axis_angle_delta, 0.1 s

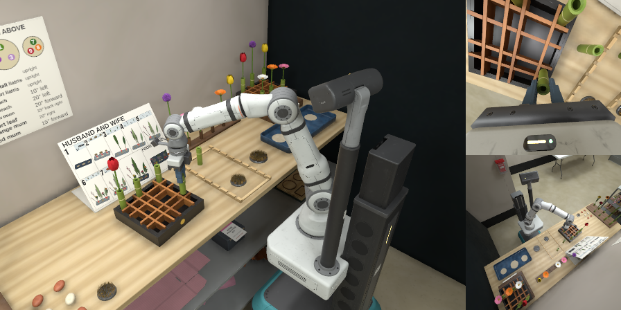R 477 320 139, 0 0 -100, 50 -87 0, 23. Base. Camera -425 988 1034, 56 -59 -58, -74 -67 -2

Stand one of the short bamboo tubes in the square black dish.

position: 0.0 0.0 -0.9; rotation: 0.53 -0.61 -0.58 0.1; gripper: 0.0
base: 0.0 0.0 0.0
